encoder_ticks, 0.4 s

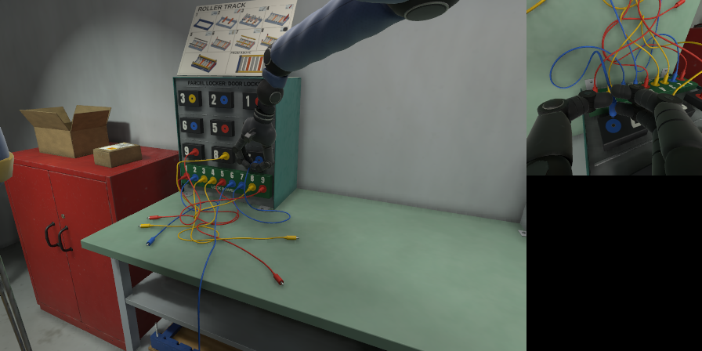R joints 85 45 -100 99 -55 -3 57, 824 -163 179, 18 34 -92, 5 93 36, 0, tips 0 -14 159, 15 4 160, -15 12 161. Torso joints 851. Base. Camera -42 -608 464, 86 40 -31, 42 -91 1
3010,2558,915,3180,1426,2013,2697,0,0,-14,159,15,4,160,-15,12,161,851,0,0,2048

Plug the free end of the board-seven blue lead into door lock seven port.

3009,2558,915,3180,1426,2012,2698,0,0,-8,156,15,0,158,-15,5,158,851,0,0,2048
